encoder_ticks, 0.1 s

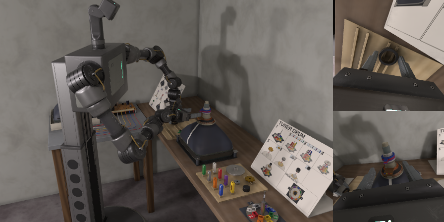R joints 28 2 -75 99 27 -35 -162, 508 175 1016, 73 66 -14, 67 -74 0, 76. L joints 72 70 -125 90 -38 -6 58, 345 566 780, 0 0 -100, 77 64 0, 57. Torso joints 830. Base. Camera 599 -1378 1650, -15 92 -37, 99 15 -1
2370,2075,1199,3178,2360,1654,207,76,2866,2848,627,3072,1615,1980,2714,57,830,0,0,2048

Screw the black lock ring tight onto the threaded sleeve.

2371,2075,1199,3178,2359,1654,207,76,2866,2848,627,3070,1616,1981,2713,42,830,0,0,2048
